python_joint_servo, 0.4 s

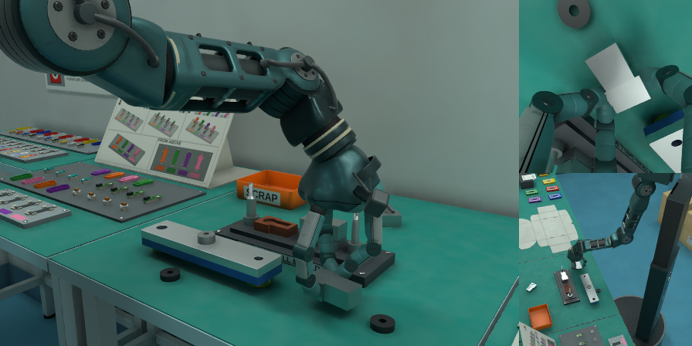R joints -36 6 77 -36 -65 -112, 404 162 35, -2 0 -100, -93 36 1, 20, tips 0 -6 149, 37 22 152, -5 3 150. Torso joints 836. Base. Camera 246 -392 313, 11 96 -25, 99 -11 0
arm.servo_j([-0.628, 0.096, 1.351, -0.636, -1.130, -1.960])
arm.gripper.move(0.020)
arm.move_thumb(0.000, -0.006, 0.149)
arm.move_index(0.037, 0.022, 0.152)
arm.move_middle(-0.005, 0.003, 0.150)
torso.move(0.836)
base.move(0.000, 0.000, 0.000)

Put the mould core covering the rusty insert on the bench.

arm.servo_j([-0.632, 0.104, 1.307, -0.653, -1.103, -1.932])
arm.gripper.move(0.037)
arm.move_thumb(0.000, 0.025, 0.123)
arm.move_index(-0.013, -0.007, 0.119)
arm.move_middle(0.034, -0.020, 0.104)
